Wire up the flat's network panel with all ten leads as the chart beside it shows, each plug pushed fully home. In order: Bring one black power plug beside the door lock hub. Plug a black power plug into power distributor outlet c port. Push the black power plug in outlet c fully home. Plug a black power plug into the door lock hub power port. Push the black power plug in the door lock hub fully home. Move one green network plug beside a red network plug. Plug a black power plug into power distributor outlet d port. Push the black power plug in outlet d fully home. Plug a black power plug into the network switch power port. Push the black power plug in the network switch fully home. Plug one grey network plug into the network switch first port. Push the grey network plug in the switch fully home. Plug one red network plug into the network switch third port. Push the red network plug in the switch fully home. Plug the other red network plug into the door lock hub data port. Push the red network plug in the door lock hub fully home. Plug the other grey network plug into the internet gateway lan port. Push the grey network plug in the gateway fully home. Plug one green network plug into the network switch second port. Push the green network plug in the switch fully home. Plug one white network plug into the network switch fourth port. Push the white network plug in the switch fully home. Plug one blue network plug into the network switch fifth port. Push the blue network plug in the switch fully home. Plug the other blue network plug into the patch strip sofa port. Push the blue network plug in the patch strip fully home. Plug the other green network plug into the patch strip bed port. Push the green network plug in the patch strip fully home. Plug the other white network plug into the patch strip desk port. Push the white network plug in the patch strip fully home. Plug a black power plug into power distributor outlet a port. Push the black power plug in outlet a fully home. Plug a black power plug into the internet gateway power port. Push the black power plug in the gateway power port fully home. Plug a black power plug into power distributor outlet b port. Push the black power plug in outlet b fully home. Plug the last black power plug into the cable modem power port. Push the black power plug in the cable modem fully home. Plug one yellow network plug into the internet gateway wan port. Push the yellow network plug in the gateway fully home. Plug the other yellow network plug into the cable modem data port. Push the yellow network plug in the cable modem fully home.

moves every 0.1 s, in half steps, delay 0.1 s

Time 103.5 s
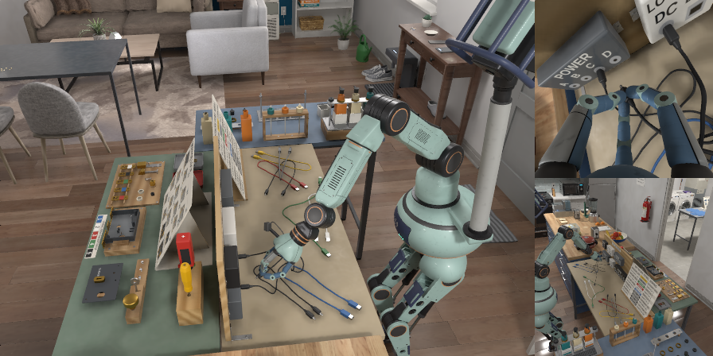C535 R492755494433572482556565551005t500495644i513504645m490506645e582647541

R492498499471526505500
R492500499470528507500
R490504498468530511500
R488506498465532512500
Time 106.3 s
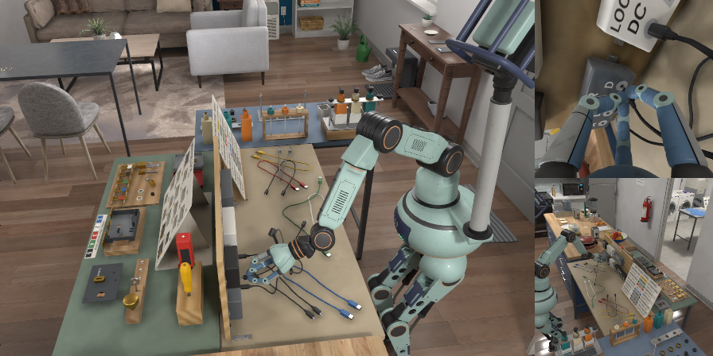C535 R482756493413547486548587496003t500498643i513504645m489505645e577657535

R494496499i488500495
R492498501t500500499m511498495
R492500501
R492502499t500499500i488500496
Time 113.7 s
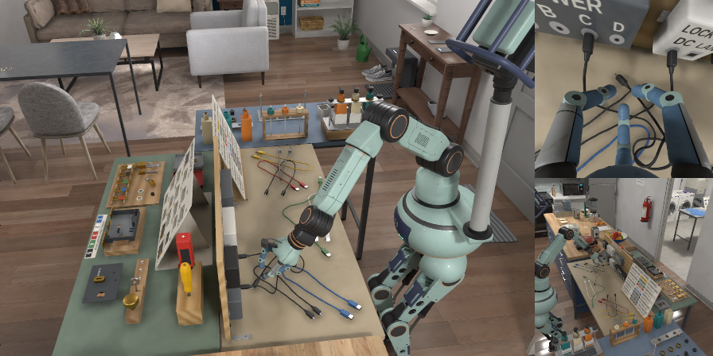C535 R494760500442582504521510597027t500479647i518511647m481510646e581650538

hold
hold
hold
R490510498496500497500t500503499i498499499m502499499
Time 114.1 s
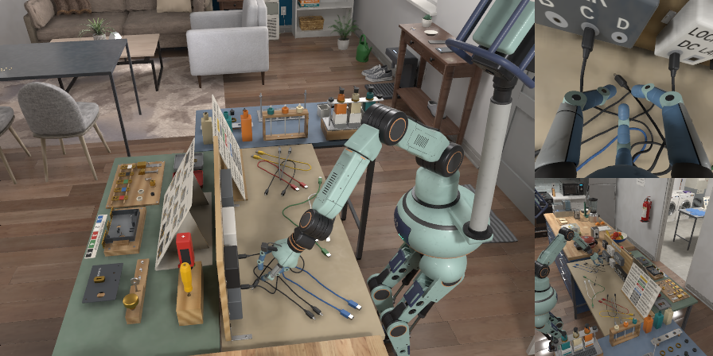C535 R494761500442581505518506598027t500479647i518511647m481510646e580652537

R480522499495500495500t500506497i494496497m506497497
R474530498493500493500t500503499i497498499m502499499
R474532498493500493500t500499501i501500501m500500501
R480528499493500495500
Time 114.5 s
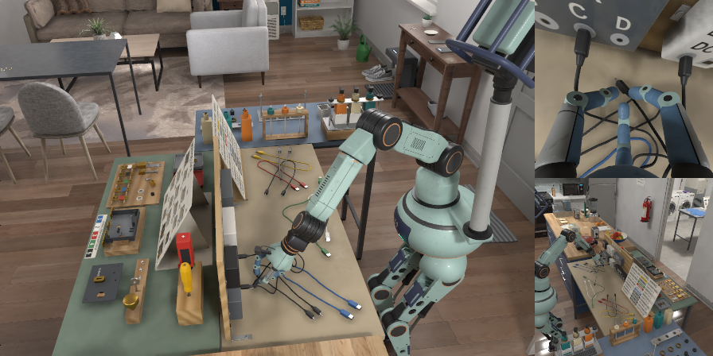C535 R489767499446584502519510598020t500482646i515509645m484509645e576657537

R486522500494500497500t500498501
R490516500496500497500
R494512499496500497500
R496506499
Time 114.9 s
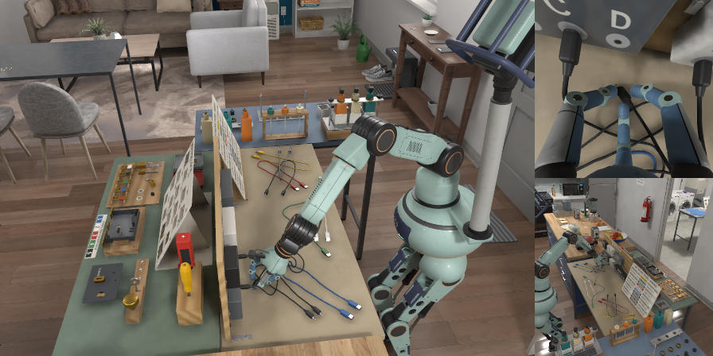C535 R487771499448585499519513597023t500480647i517510646m484510646e573661537

hold
Rm499501501
Rt500505500i496498500m503498501
hold
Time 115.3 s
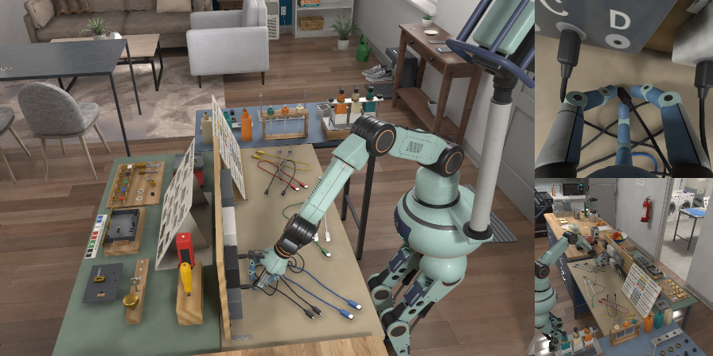C535 R487771499448586499519513597023t500480647i517510646m484509646e573661537

Rt500505500i496498500m504497500
Rt500500499i495497500m505497500
Rt500499500i499500500m505497500
Rt500506497i493496496m507496496
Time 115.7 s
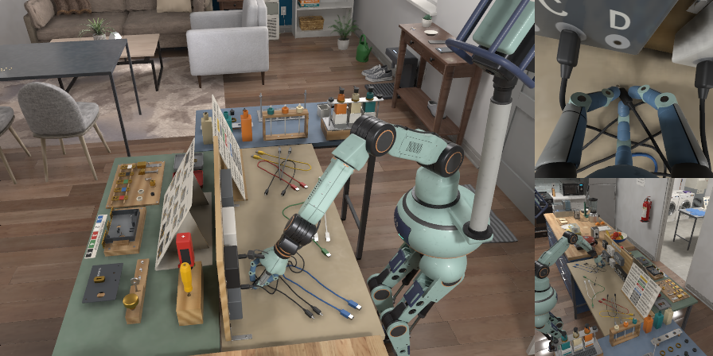C535 R487771499448585499519513597015t500484647i514508647m487507648e573661537

Rt500512495i486493492m513493491
Rt500516492i481490488m518490487
Rt500514494m517491489
Rt500511495
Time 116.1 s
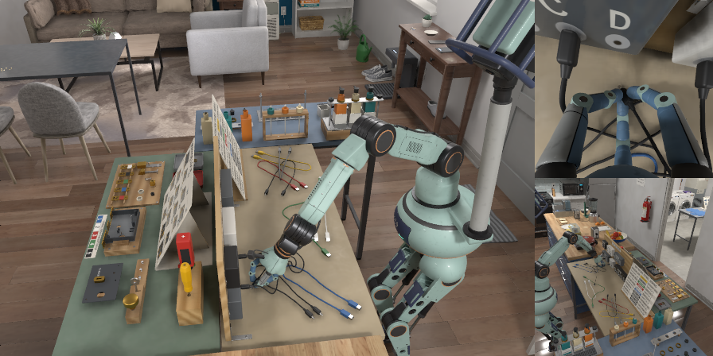C535 R487771499448585499519513597007t500491644i513506646m490503645e573661537

Rm516494491
hold
hold
R500500500t500507496i484492491m515495492
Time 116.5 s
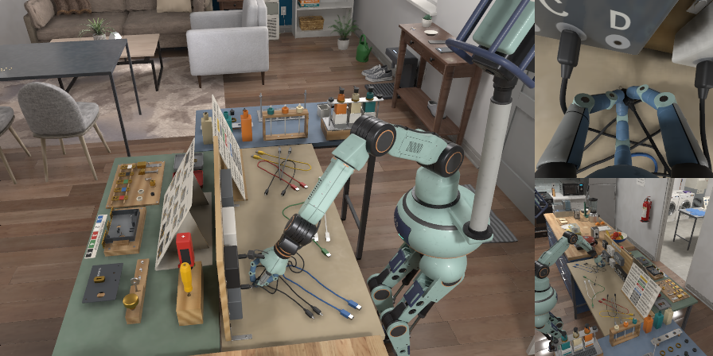C535 R487771499448585499519513597006t500492644i513506646m489503645e573661537

R502496500t500506497i485493492m513495493
R502490500i486494493m513496494
R502484500t500505498i487494493m512496494
R504476499
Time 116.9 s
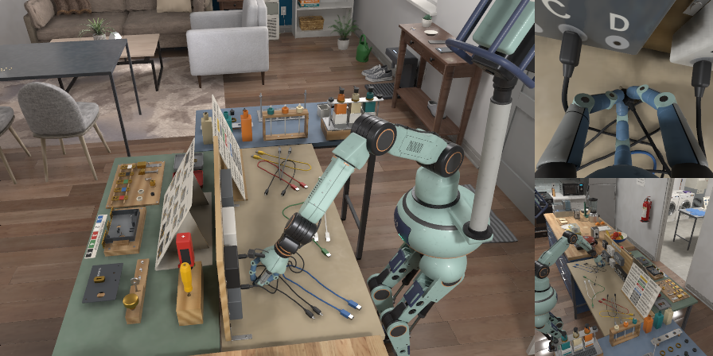C535 R487770499448586499519513597007t500492644i513506646m489503645e574660537

R506470499t500504498i487494494m511497494
R508470499500502500500
R508470499498504500500i488495494
R506474501482516499500
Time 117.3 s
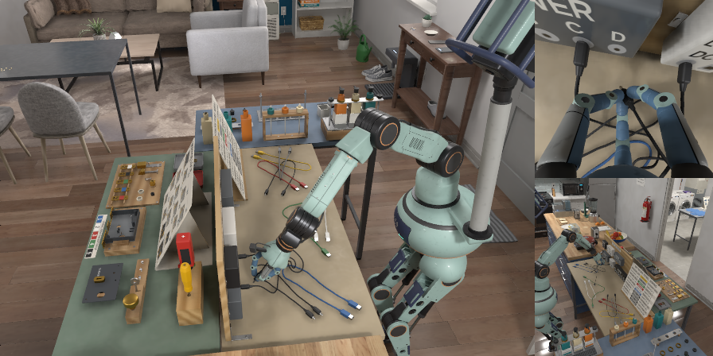C535 R488764499448585499520514597007t500491645i513506647m489503645e576656538

R504478501466530498500m511497495
R502482500462536499500
R500486498461534501500
R502492498467528502500
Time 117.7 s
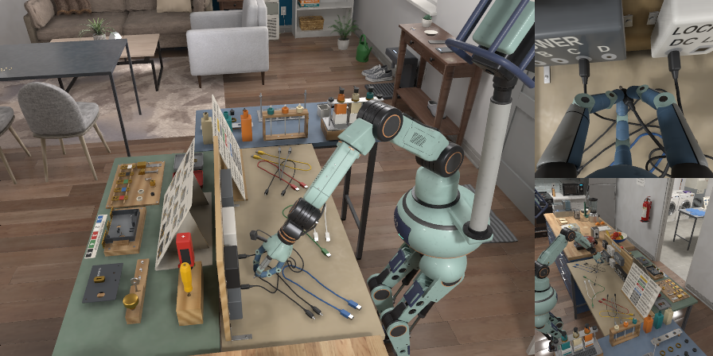C535 R489759499447584490540536584007t500491645i513506647m489503646e578651542

R502494498473524503500
R501494496477520504500
R501496496481516503500
R501496496485514504500
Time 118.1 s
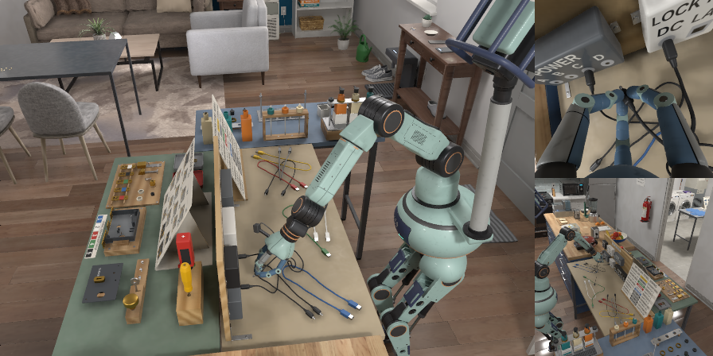C535 R489758498442579483553553566007t500491645i513506647m489503646e579649544

R500496498487514506500
R501498496485514506500
R501498496485514504500
R501498496487514506500
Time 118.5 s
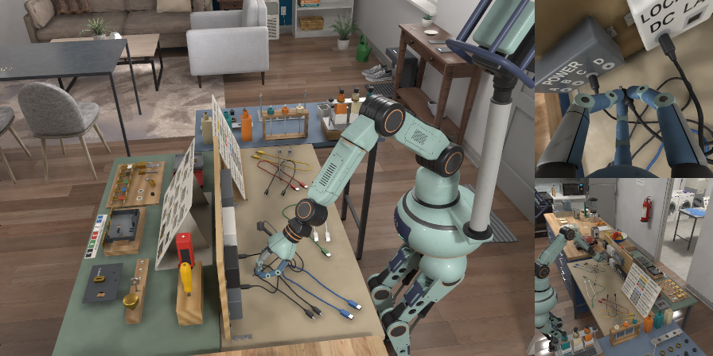C535 R489757497438576481557561556007t500491645i513506647m489503646e579648543

R501498496485516507500
R499498494483518507500
R497496493480520509500
R497498491476524512500
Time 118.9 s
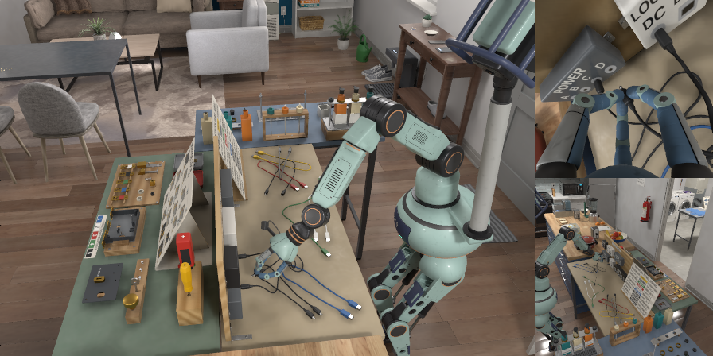C535 R489756496430569480559571538007t500491645i513506647m489503646e580648542

R496500489471528515500
R488504490475526516500
R481508493482520513500
R480508497491510507500
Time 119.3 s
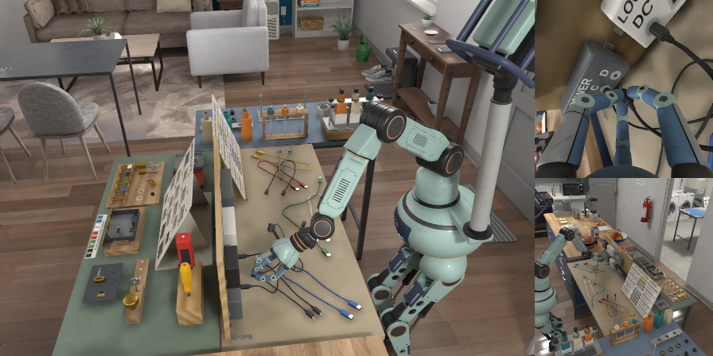C535 R486757494420557483556582513007t500491645i513506647m489503646e579653538

R486506498
hold
R498502500
hold
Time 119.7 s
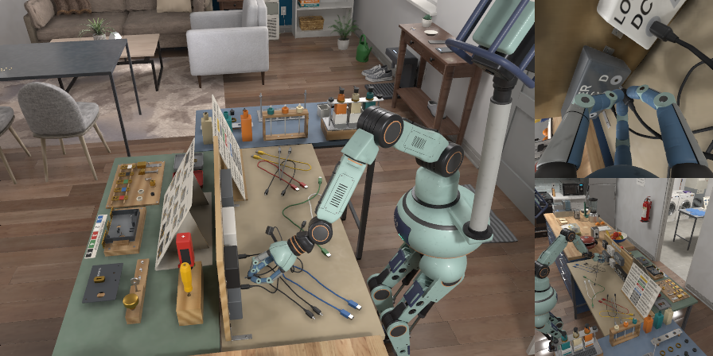C535 R484757493419557483555582512007t500491645i513506647m489503646e578654538

hold
R496500499499504506500
R490500498498508512500
R489500496498506510500
R490502496
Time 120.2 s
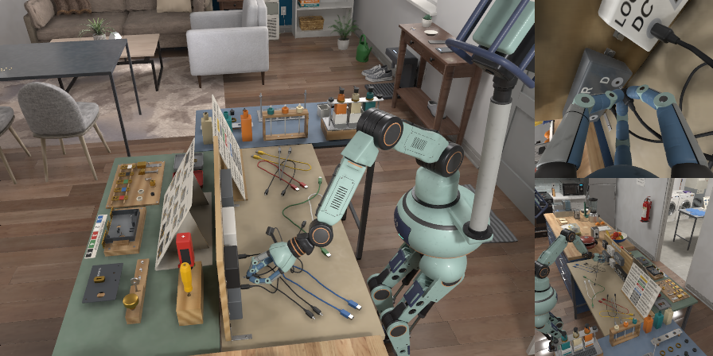C535 R483757493416553485552585510007t500491645i513506647m489503646e577656536

R492500499
R492500501
R494500501
R494500499
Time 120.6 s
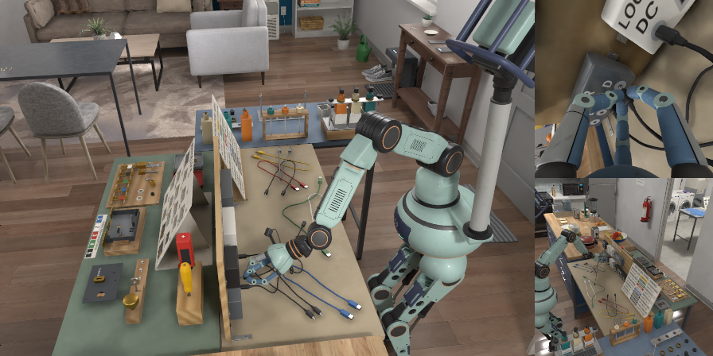C535 R481758493415551486551586509007t500492644i513506647m489503646e576658536

hold
hold
hold
R496500499t500510495i481490488m518493489
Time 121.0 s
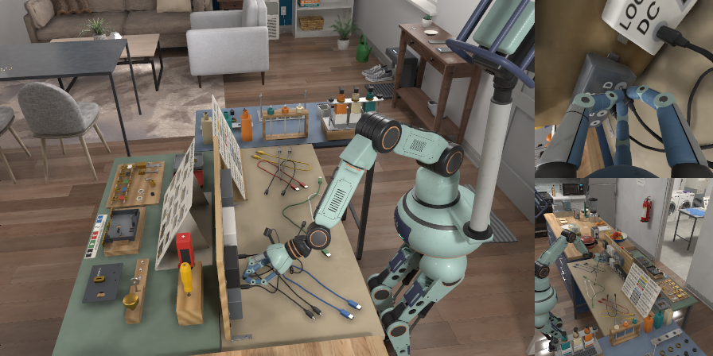C535 R480757493415551486551586509007t500492644i513506646m489503646e576658536

R492500499t500517490i472485480m526488481
R490500500t500517489i471485479m527487479
R490502500m527487480
R490502498
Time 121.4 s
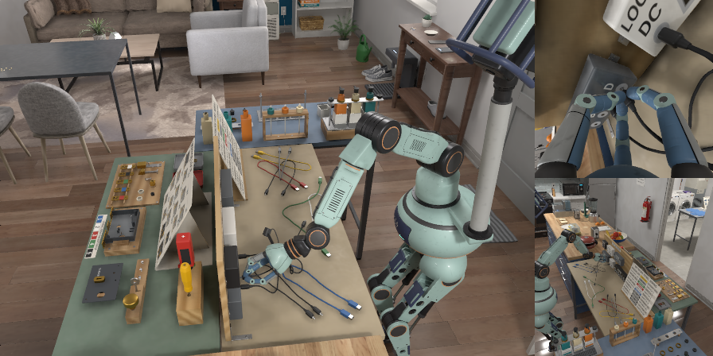C535 R480757493415551486551586509004t500495643i512507646m490502645e576658536

R488502498
R488504498t500514491
R488506498i474480479m526495483
Rt500509494i483485484m526495483
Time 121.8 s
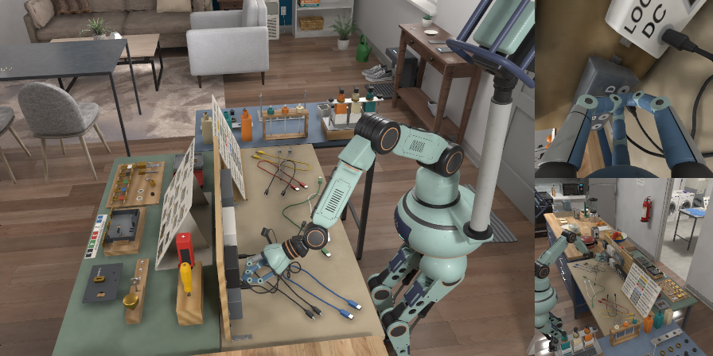C535 R478757493415551486551586509000t500500640i501506642m491495643e576659536

Rt500510494
Ri483484484
hold
hold
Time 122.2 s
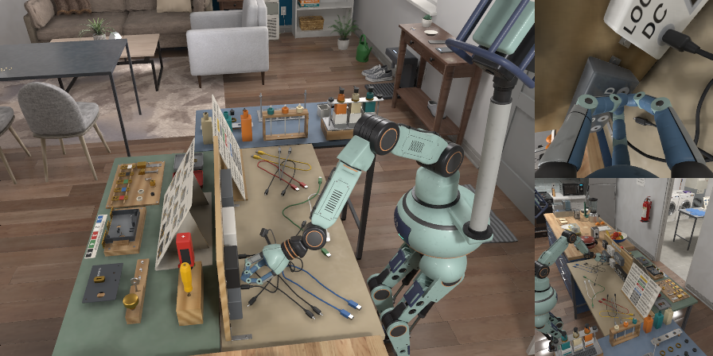C535 R477758493415551486551586509000t500499640i501508643m491495643e575659536

R500500500
Rt500506496i487485488m522498488
Rt500500499i495490494m514502494
Rt500494503i502495500m506507500
Rt500491505i506497502m502509502
Rt500491504i505498501
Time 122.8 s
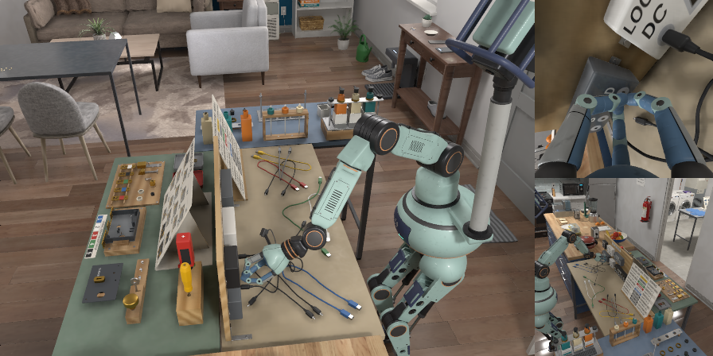C535 R477758493415551486551586509000t500498640i503508644m490495643e575659536

R500500498
hold
Rt500499500i498498498m505502498
Rt500510495i487492491m514493490
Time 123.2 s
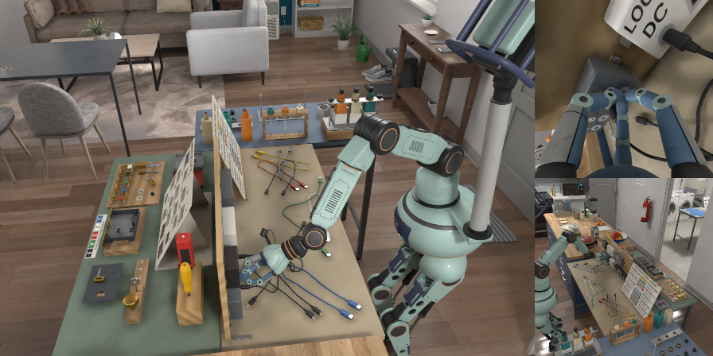C535 R478758493415551486551586509004t500490644i508506645m492504645e575659536

Rt500518490i478486483m522488482
Rt500516491i480488485m520489484
Rt500496503i503501504m497502503
Ri504501504
Ri503501503m498502503
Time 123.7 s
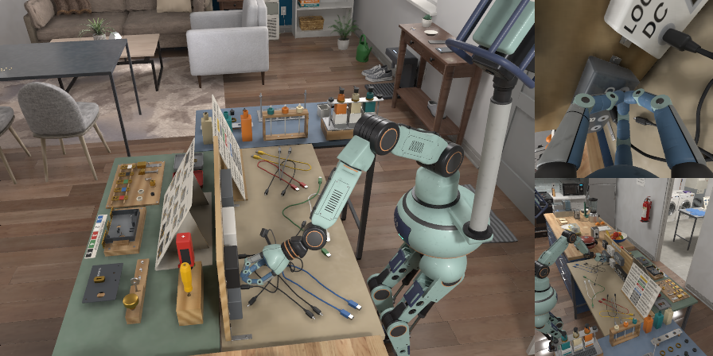C535 R477758493415551486551586509000t500492644i506505645m493503645e575659536

Ri499499501m500500501
Rt500500502i498498501m502499501
Ri497498500m503498500
Rt500496502i501500500m499500500
R504500501t500484501i512507499m488507499
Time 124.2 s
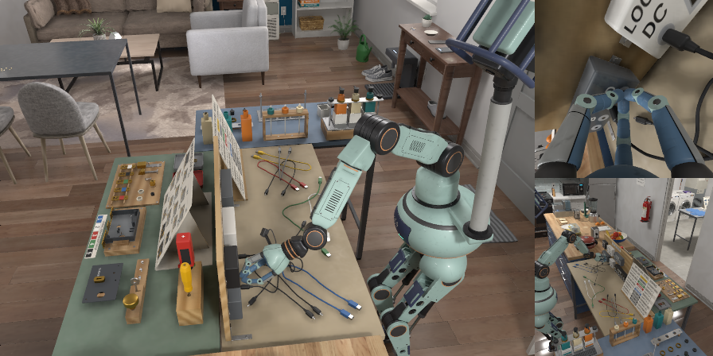C535 R478757493415551486551586509001t500492646i507504648m492504647e575659536

R512498502502498498500t500481500
R522492502509496493500t500482501i510505500m491506500
R530490503516494489500t500488500m495503500
R532490503521492483500t500499500
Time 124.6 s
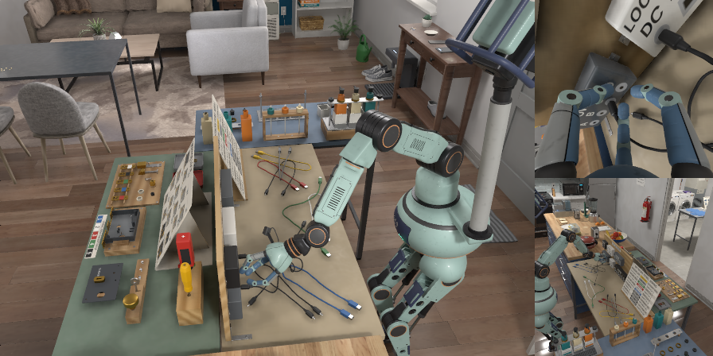C535 R482756493418556487554583516031t500472646i518510647m482510646e578655537

R528492503524488480500t500506500m499501500
R526492504522484479500t500507501m501500500
R523492506518482481500
R523494508516480480500t500502500
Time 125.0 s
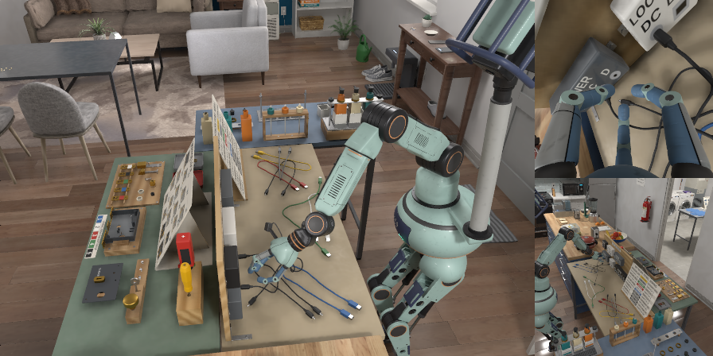C535 R488755494427568489562572533028t500477647i519510647m481511646e580650538

R521496508511480482500
R521498508505478483500
R520500512499474484500
R520502516482472485500
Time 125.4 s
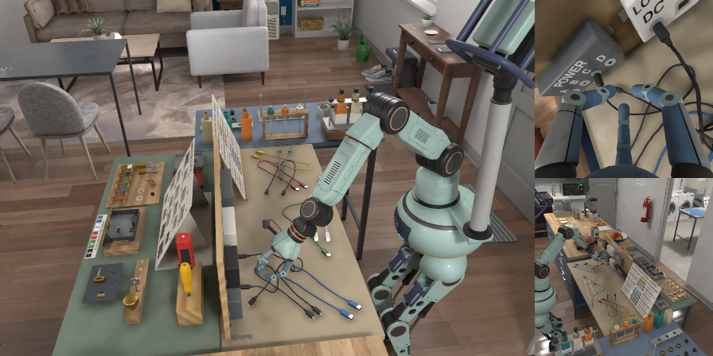C535 R494754496441578480563560549027t500479646i519510647m482511646e582645544

R519502519464474484500
R521510522465476490500
R519516519478476500500
R514524511490480510500
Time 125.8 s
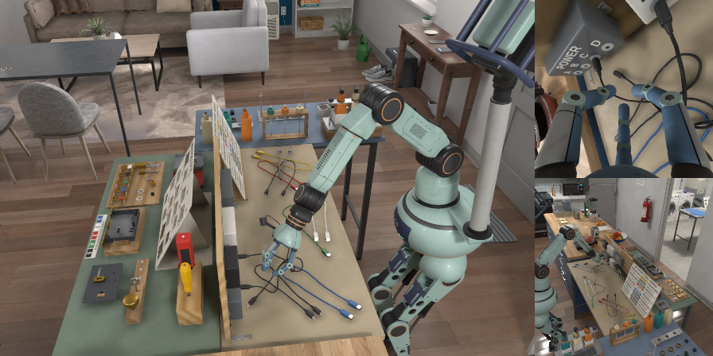C535 R497755499451575456560566546027t500479646i519510647m482511646e580643552

R510530504496484513500
R502528500500490512500
R498524498501494506500
R498514498
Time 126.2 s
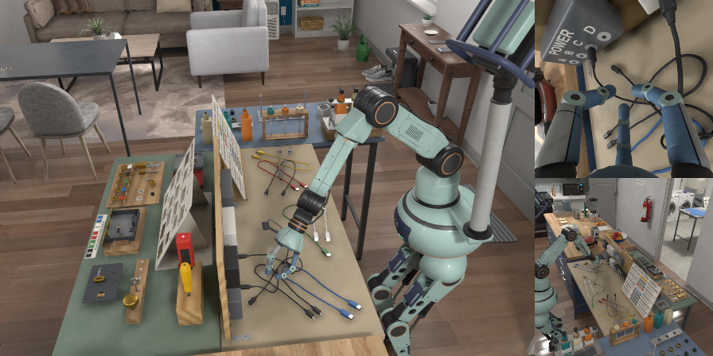C535 R499761499450570449549571550027t500479646i519510647m482511646e577646553

hold
R500502500
hold
hold
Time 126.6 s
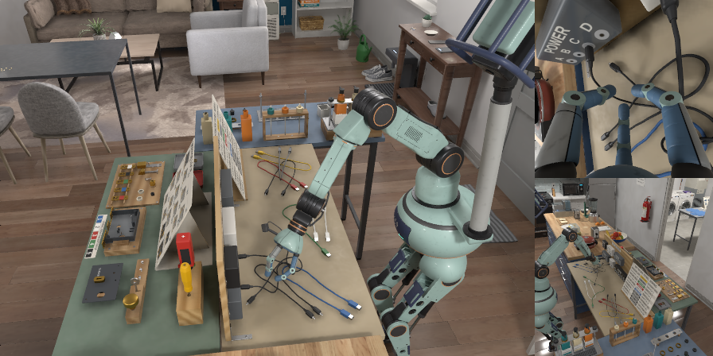C535 R499762499450570449549572550027t500479646i519510647m482511646e575647553

hold
hold
hold
hold
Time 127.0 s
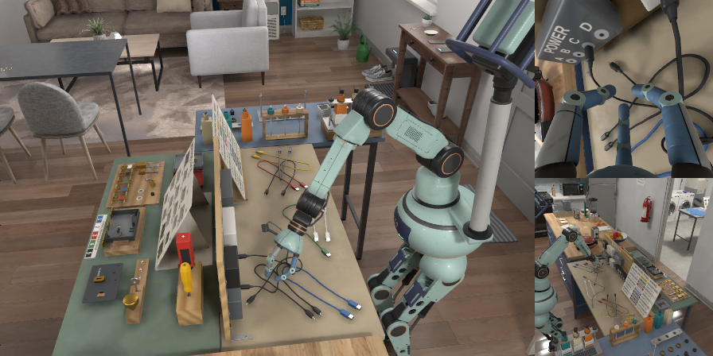C535 R499762499450570449549572550027t500479646i519510647m482511646e575648553

R489510496500498500500i498500499
R477522490500496500500t500504499i494497498m504497499
R472530485500496500500t500499500i499500500m499500500
R472532485500496502500t500503499i496497499m504498499
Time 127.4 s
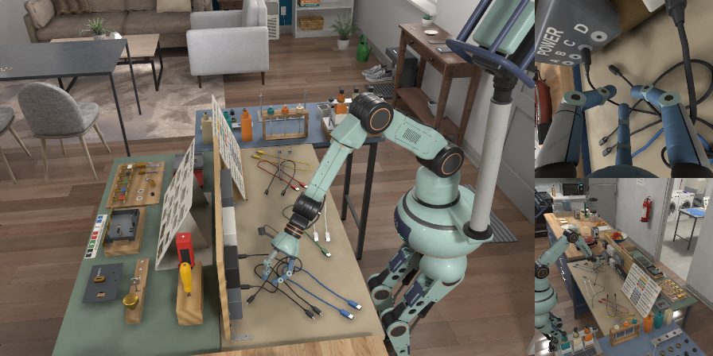C535 R495766497451570448548571551022t500480646i515509646m483509646e572652551

R476530486500496502500t500500501i502501501m499501501
R482526487500496500500
R490520490
R495514495500498500500
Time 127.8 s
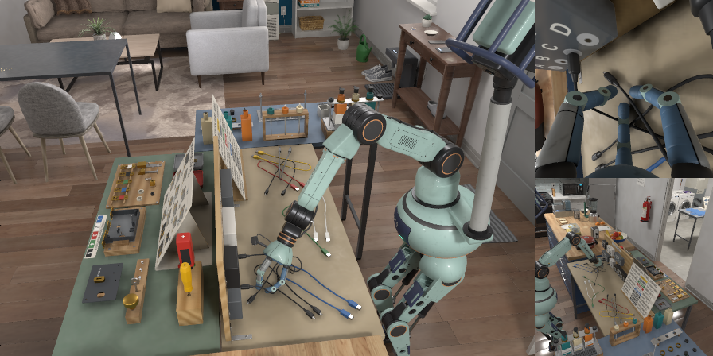C535 R490772494453570446546572553023t500480647i517509646m483509646e568659550

hold
hold
Ri501502501
Rt500506500i496499501m504499501
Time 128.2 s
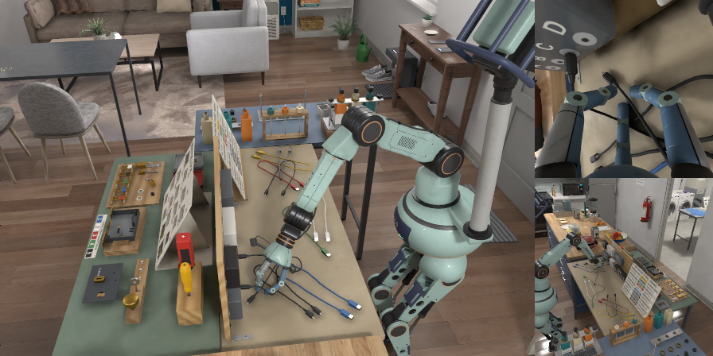C535 R490772494453570446546572553022t500480647i516508646m483508646e568660550

hold
Rt500506499i496499500m504499500
Rt500506500i495499500m505499500
Rt500505500i495499500m505499500
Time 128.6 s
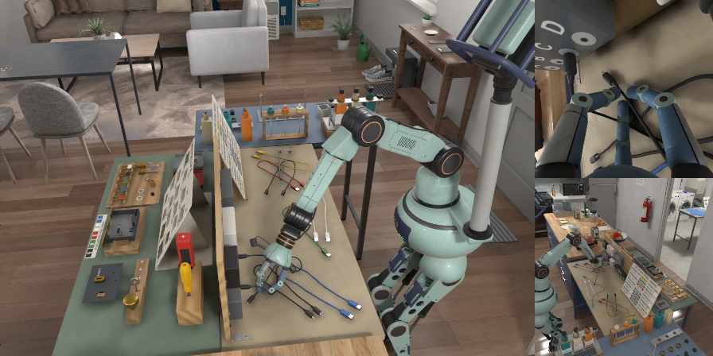C535 R490773494453570446546572553011t500487647i512506646m487506646e568660550

Rt500505500i496499500m505499500
Rt500506500i495498500m505498500
Rt500506499m505498500
Rt500507499i495498500m505498500
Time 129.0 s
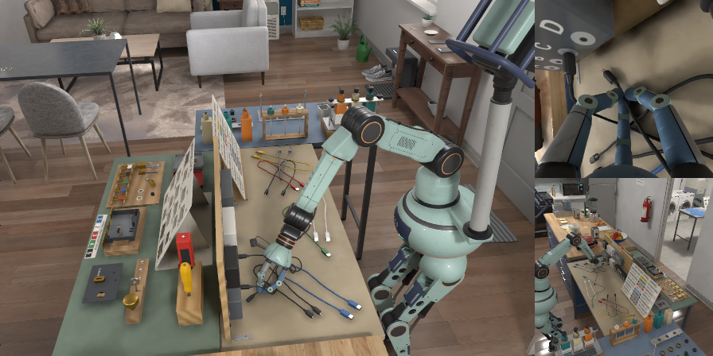C535 R490773494453570446546572553003t500491648i508505647m492504647e568660550

Rt500505498i499500499m506497499
Ri497499499m503499499
Rt500509496i492496496m508496496
Rt500512494i486493493m512493493
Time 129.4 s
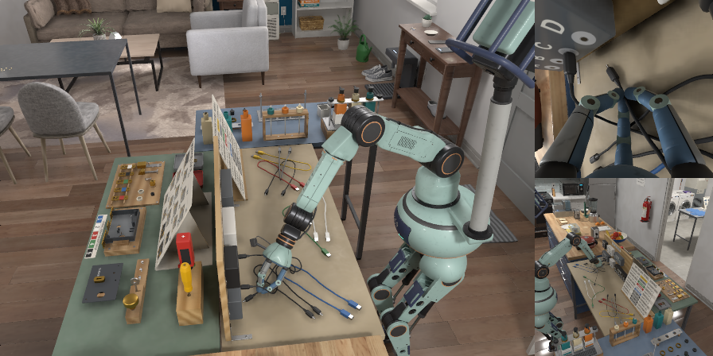C535 R490773494453570446546572553002t500492648i509504648m493504648e568660550

Rt500515492i483491490m515492490
hold
hold
Ri484492491
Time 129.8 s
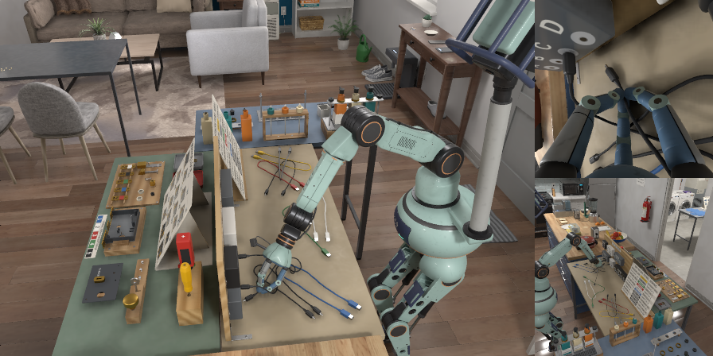C535 R490773494453570446546572553000t500492648i509504647m494503647e568660550

R501500504
R502498511
R506494523
R510494536
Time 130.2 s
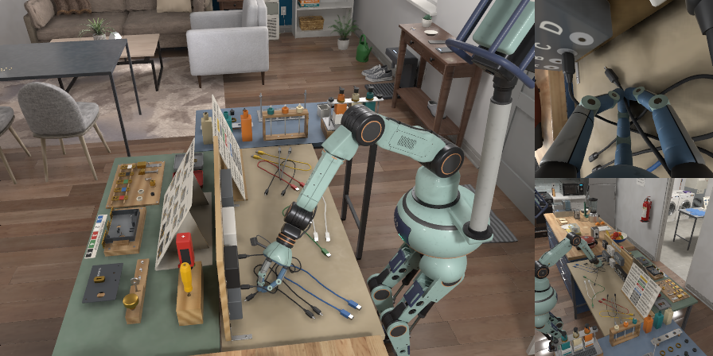C535 R491772496453570446546572553000t500492648i509504647m494503647e568659550

R513498543
R513500541
R511502532
R508504524
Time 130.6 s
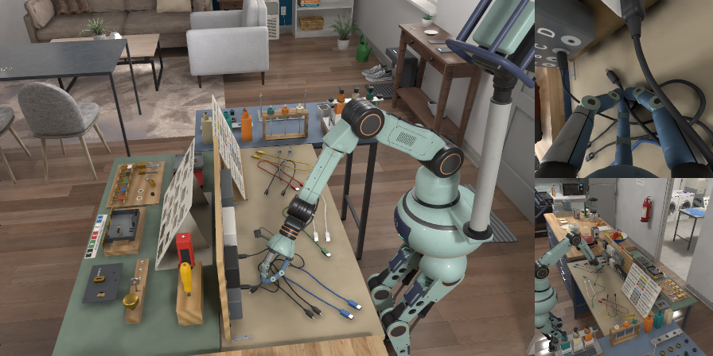C535 R494772504453570446546572553000t500492648i509504647m494503647e568656555

R504504515t500512493i486493492m512494492
Rt500502496i495498496m503499496
Rt500491498i505504499m493505499
Rt500488499i509506500m489507500
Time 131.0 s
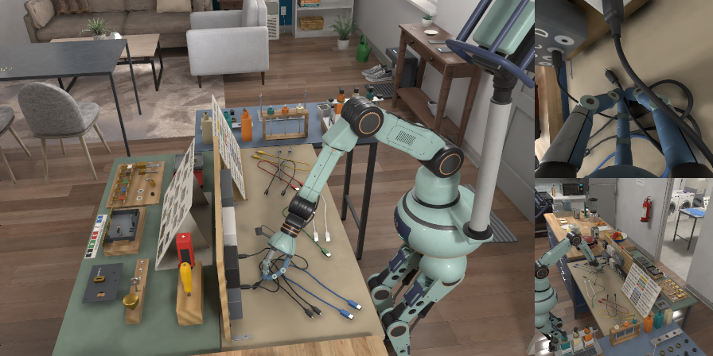C535 R494772507453570446546572553001t500491647i509504647m493503646e568656556

Rt500487500i510507501m488508501
Rt500493500i509506500
Rt500498500i508505500m493505501
Ri507505501m493504501
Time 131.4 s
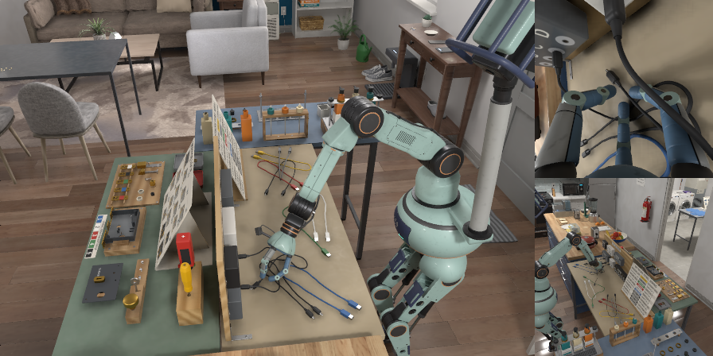C535 R494772507453570446546572553022t500479646i516509645m485508645e568655556

R500498500m493504502
R500492498
R497484491i504503502m495504502
R491476482
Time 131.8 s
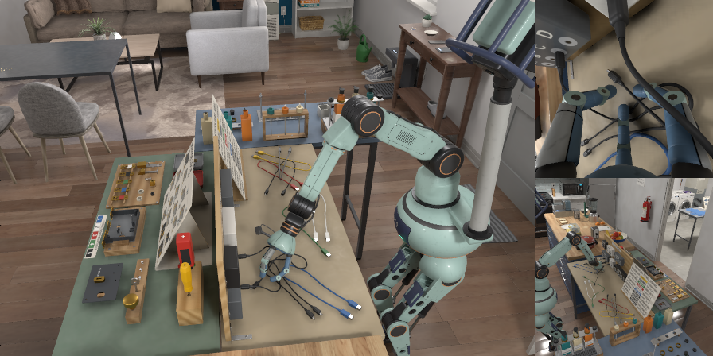C535 R494771507453570446546572553030t500479647i521513646m480512647e569655557

R486476477i498499500m502499500
R488484478i496497500m503497500
R491492482
Rm502498500
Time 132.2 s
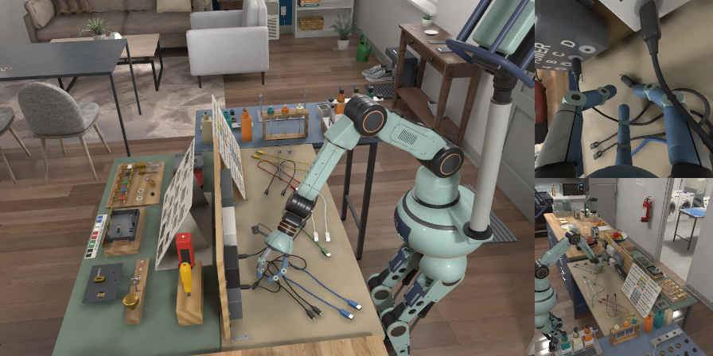C535 R492767502453570446546572553029t500479647i520512647m480511647e570654555

hold
hold
R488498500498500502500m500501500
R476498496
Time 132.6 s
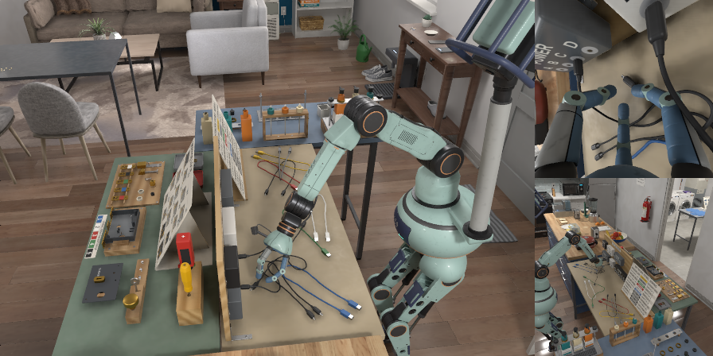C535 R491766501453570446545572553026t500479647i518510647m482510647e570654555

R475510494
R479522494498498502500
R489526496i500500499
R494524497
